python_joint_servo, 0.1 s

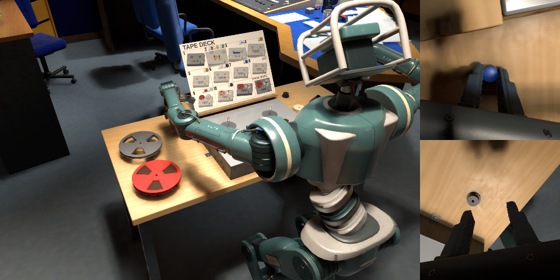R joints 104 85 -85 115 -81 107 77, 349 -401 177, 0 0 -100, -70 -71 0, 44. L joints 80 26 -77 37 -94 90 -104, 620 286 22, -6 -15 -99, -92 40 -1, 19. Torso joints 269. Base. Camera -533 657 838, 74 -33 -59, -42 -91 -2
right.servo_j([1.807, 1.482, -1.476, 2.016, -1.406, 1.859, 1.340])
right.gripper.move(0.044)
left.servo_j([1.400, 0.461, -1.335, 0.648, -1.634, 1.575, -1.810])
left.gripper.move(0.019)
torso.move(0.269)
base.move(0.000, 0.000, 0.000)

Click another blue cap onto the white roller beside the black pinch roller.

right.servo_j([1.807, 1.483, -1.475, 2.017, -1.405, 1.860, 1.341])
left.servo_j([1.428, 0.530, -1.326, 0.803, -1.621, 1.625, -1.720])
left.gripper.move(0.000)
